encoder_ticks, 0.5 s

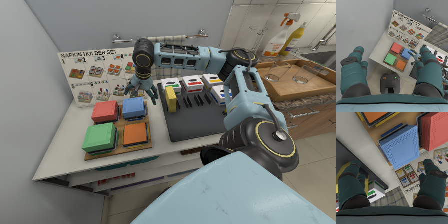R joints 100 60 -90 111 85 -83 16, 510 -235 145, 31 4 -95, 77 57 27, 112, tips 18 -72 128, 19 72 128, -19 72 127, -19 -71 128. L joints 164 -6 -122 31 -41 101 -56, 445 30 610, 64 -7 -77, -4 -100 6, 112, tips 19 66 131, 19 -66 131, -19 -66 131, -19 66 131. Torso joints 605. Base. Head -41 49. Camera 112 -53 503, 49 -43 -75, -66 -75 0
3185,2732,1019,3311,3013,1106,2232,112,18,-72,128,19,72,128,-19,72,127,-19,-71,128,3909,1985,664,2401,1584,3197,1405,112,19,66,131,19,-66,131,-19,-66,131,-19,66,131,605,0,0,2048,1578,2602

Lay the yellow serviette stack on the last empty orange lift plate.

3159,2882,1080,3270,3194,1153,2236,112,18,-72,128,19,72,128,-19,72,127,-19,-72,128,3909,1985,664,2401,1584,3197,1405,112,19,66,131,19,-66,131,-19,-66,131,-19,66,131,605,0,0,2048,1578,2602
